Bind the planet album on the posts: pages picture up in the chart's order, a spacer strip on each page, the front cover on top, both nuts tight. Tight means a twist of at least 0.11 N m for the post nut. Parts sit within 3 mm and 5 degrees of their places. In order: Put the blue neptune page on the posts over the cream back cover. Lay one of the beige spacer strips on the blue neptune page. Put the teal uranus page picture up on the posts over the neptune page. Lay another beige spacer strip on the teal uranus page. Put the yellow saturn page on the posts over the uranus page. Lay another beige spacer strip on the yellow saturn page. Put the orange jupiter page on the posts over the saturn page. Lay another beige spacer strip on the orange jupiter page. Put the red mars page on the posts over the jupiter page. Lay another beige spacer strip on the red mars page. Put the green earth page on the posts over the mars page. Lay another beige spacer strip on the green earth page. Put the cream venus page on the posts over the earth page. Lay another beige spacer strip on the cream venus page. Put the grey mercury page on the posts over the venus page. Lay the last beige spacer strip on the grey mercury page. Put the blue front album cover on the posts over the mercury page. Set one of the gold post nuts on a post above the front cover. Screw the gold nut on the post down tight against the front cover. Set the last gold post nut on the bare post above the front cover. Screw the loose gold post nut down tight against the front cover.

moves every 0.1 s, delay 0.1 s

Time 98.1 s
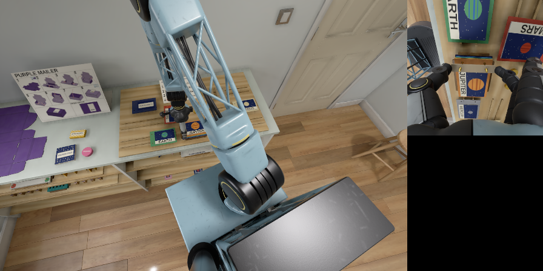C562 R471721385500600500480500598097t500435676i530613667m500555678r470611668e479541352

R500514500t500499500i500501500m500501500
R500516500i500499501
R501512500t500499500m500501500
R501506500t500498500m500501500
R500500500t500496500m500503500
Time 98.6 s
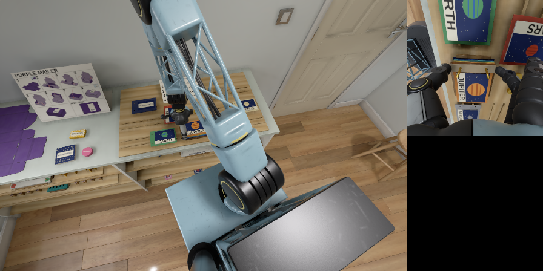C562 R471727384500600500480500598100t500434676i530613666m500557678r470611668e479545356

R500495500t500494500i500504497m500508500r500504497
R500491500i500507494m500510500r500509494
R500487500t500498500i500508494r500511492
R500486500t500501500r500508493
R500490500i500505496r500504496
